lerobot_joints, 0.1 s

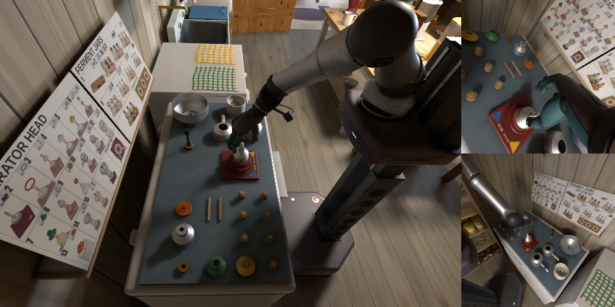R joints -37 58 -53 123 -58 -59 53, 484 25 178, 2 1 -100, 88 48 2, 67, tips 15 6 125, 24 87 125, 7 88 126, -10 40 66, -22 39 59. Torso joints 883. Base. Camera 562 585 801, -4 -64 -77, -100 1 4
{"j1.pos": -37.4, "j2.pos": 57.5, "j3.pos": -52.6, "j4.pos": 122.8, "j5.pos": -58.1, "j6.pos": -58.8, "j7.pos": 53.0, "grip.pos": 69, "thumb_x.pos": 14.6, "thumb_y.pos": 5.9, "thumb_z.pos": 124.8, "index_x.pos": 23.8, "index_y.pos": 87.5, "index_z.pos": 125.4, "middle_x.pos": 6.7, "middle_y.pos": 87.7, "middle_z.pos": 125.6, "ring_x.pos": -9.9, "ring_y.pos": 39.9, "ring_z.pos": 66.0, "little_x.pos": -21.7, "little_y.pos": 38.8, "little_z.pos": 59.2, "t1.pos": 882.8, "forward.pos": 0.0, "left.pos": 0.0, "turn_left.pos": 0.0}

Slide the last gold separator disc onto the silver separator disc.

{"j1.pos": -47.4, "j2.pos": 55.1, "j3.pos": -50.3, "j4.pos": 123.5, "j5.pos": -53.7, "j6.pos": -50.7, "j7.pos": 57.2, "grip.pos": 70, "thumb_x.pos": 14.7, "thumb_y.pos": 6.4, "thumb_z.pos": 124.8, "index_x.pos": 23.7, "index_y.pos": 86.8, "index_z.pos": 125.3, "middle_x.pos": 6.6, "middle_y.pos": 87.0, "middle_z.pos": 125.6, "ring_x.pos": -9.9, "ring_y.pos": 39.9, "ring_z.pos": 66.2, "little_x.pos": -21.5, "little_y.pos": 38.9, "little_z.pos": 58.6, "t1.pos": 882.6, "forward.pos": -0.1, "left.pos": 0.2, "turn_left.pos": 0.0}
